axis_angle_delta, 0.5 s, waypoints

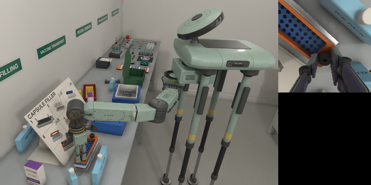R 737 397 89, 0 0 -100, -44 90 0, 24. Base. Camera 585 1128 820, -12 -87 -48, -99 10 6

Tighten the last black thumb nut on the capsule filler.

position: 0.0 -0.1 0.1; rotation: 0.00 0.00 1.00 6.8; gripper: 3.4
base: 0.0 0.0 0.0
